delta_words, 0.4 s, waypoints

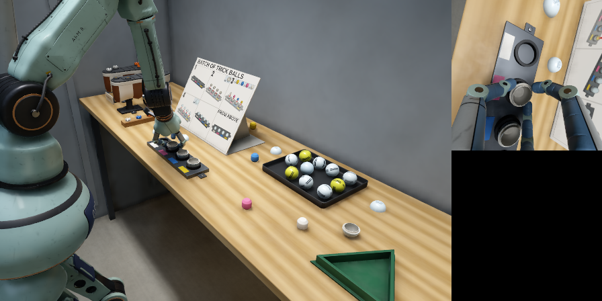R -193 539 1129, 4 86 51, 90 -26 36, 36, tips 0 -28 146, 15 9 142, -27 17 146. Base. Camera 585, 0 46 89, 100 0 0

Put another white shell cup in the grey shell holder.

R down 3 near 1 tipaway 0 open 20t500488500i514508503m491504500 B500500500
